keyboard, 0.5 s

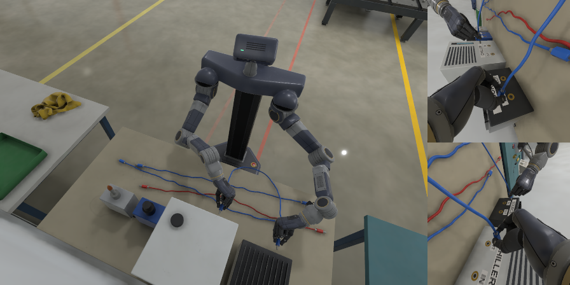R 71 935 322, -24 76 -60, 93 0 -37, 3, tips 15 34 124, 16 59 125, 7 45 63, -10 41 57, -22 41 51. L 308 955 186, -27 67 -69, 93 0 -37, 3, tips 16 -34 125, 16 -60 127, 6 -45 62, -10 -43 56, -22 -42 51. Base. Camera 1058, 3 81 58, 100 -4 0

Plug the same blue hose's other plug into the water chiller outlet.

R> a5 f17 s32 k6 j2 x3 thumb 0 -4 1 index -1 5 2 ring 0 2 -1 little 0 1 0 L> x3 thumb 0 0 -1 index -1 -2 0
